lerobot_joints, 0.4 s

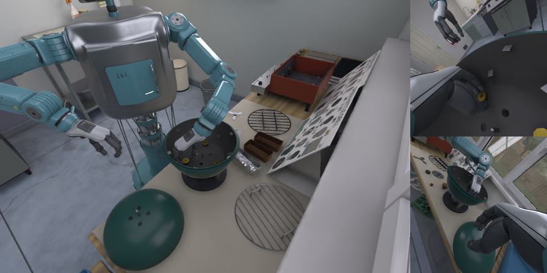R joints 105 54 -108 113 88 -35 3, 479 -139 1003, 6 8 -99, 54 84 10, 33, tips 15 23 124, 23 71 125, 7 71 125. L joints 60 27 -52 76 85 -74 -54, 524 101 904, 0 -5 -100, -5 100 -5, 25, tips 15 -28 124, 24 -68 125, 7 -69 126. Torso joints 326. Base. Camera 1033 8 1492, -69 23 -68, 37 93 -5
{"right_j1.pos": 105.0, "right_j2.pos": 53.9, "right_j3.pos": -108.4, "right_j4.pos": 113.4, "right_j5.pos": 88.4, "right_j6.pos": -34.8, "right_j7.pos": 2.5, "right_grip.pos": 34, "right_thumb_x.pos": 14.6, "right_thumb_y.pos": 22.9, "right_thumb_z.pos": 124.1, "right_index_x.pos": 23.3, "right_index_y.pos": 70.9, "right_index_z.pos": 125.3, "right_middle_x.pos": 6.9, "right_middle_y.pos": 71.0, "right_middle_z.pos": 124.9, "left_j1.pos": 59.6, "left_j2.pos": 27.0, "left_j3.pos": -52.0, "left_j4.pos": 76.0, "left_j5.pos": 85.5, "left_j6.pos": -73.7, "left_j7.pos": -54.0, "left_grip.pos": 26, "left_thumb_x.pos": 15.0, "left_thumb_y.pos": -28.4, "left_thumb_z.pos": 123.9, "left_index_x.pos": 23.7, "left_index_y.pos": -68.0, "left_index_z.pos": 124.7, "left_middle_x.pos": 6.7, "left_middle_y.pos": -69.3, "left_middle_z.pos": 125.6, "t1.pos": 325.6, "forward.pos": 0.0, "left.pos": 0.0, "turn_left.pos": 0.0}

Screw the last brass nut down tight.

{"right_j1.pos": 105.1, "right_j2.pos": 53.9, "right_j3.pos": -108.3, "right_j4.pos": 113.4, "right_j5.pos": 88.4, "right_j6.pos": -34.9, "right_j7.pos": 2.6, "right_grip.pos": 34, "right_thumb_x.pos": 14.7, "right_thumb_y.pos": 22.8, "right_thumb_z.pos": 124.1, "right_index_x.pos": 23.3, "right_index_y.pos": 71.2, "right_index_z.pos": 125.3, "right_middle_x.pos": 6.9, "right_middle_y.pos": 71.1, "right_middle_z.pos": 124.8, "left_j1.pos": 48.4, "left_j2.pos": 30.7, "left_j3.pos": -47.9, "left_j4.pos": 100.9, "left_j5.pos": 46.7, "left_j6.pos": -67.9, "left_j7.pos": 12.2, "left_grip.pos": 29, "left_thumb_x.pos": 15.0, "left_thumb_y.pos": -25.1, "left_thumb_z.pos": 123.9, "left_index_x.pos": 23.7, "left_index_y.pos": -67.2, "left_index_z.pos": 124.7, "left_middle_x.pos": 6.6, "left_middle_y.pos": -69.0, "left_middle_z.pos": 124.8, "t1.pos": 325.2, "forward.pos": 0.0, "left.pos": 0.1, "turn_left.pos": 0.0}
